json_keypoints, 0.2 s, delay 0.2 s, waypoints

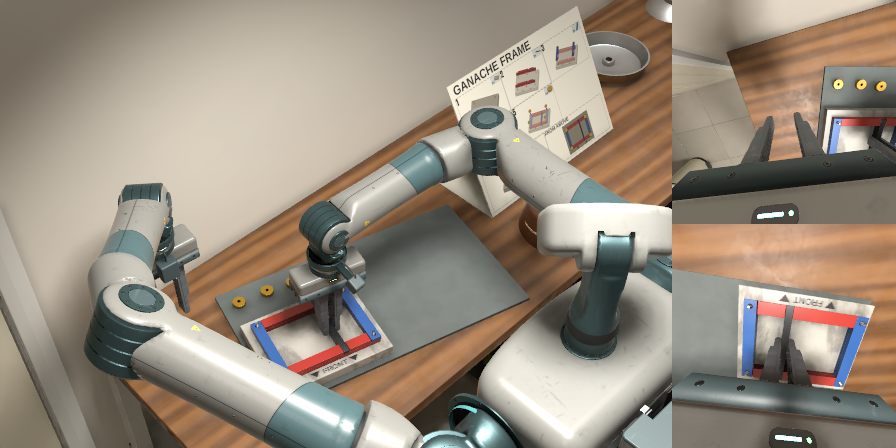R 559 12 46, 2 1 -100, 25 97 1, 11. L 717 240 136, 0 0 -100, -10 -100 0, 38. Base. Camera -299 698 1413, 54 -45 -71, -67 -75 -3
{"right": {"points": [556.9, 11.4, 165.9, 554.9, -2.7, 45.7, 562.7, 27.5, 46.1]}, "left": {"points": [717.2, 240.4, 256.3, 714.0, 211.4, 136.3, 719.6, 268.8, 136.2]}, "base": [0.0, 0.0, 0.000]}

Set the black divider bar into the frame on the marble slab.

{"right": {"points": [556.4, 10.7, 164.9, 553.1, -9.0, 44.5, 564.2, 33.7, 45.3]}, "left": {"points": [717.1, 239.9, 256.2, 714.0, 211.0, 136.3, 719.8, 268.4, 136.1]}, "base": [-0.3, -0.6, 0.000]}
